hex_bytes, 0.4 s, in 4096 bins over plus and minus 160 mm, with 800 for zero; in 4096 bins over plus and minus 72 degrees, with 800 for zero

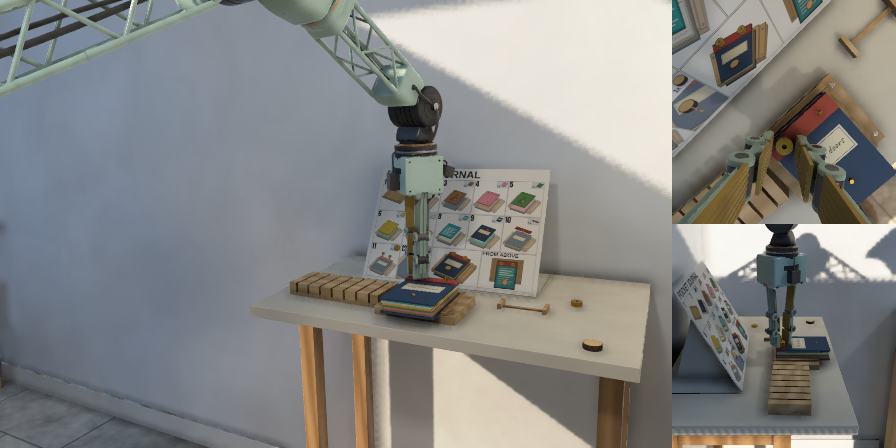R 163 340 1222, 0 100 0, 16 0 -99, 30. Base. Camera 423, -1 19 98, 100 4 0

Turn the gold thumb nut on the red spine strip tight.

8048008017FD801427D3B800800800
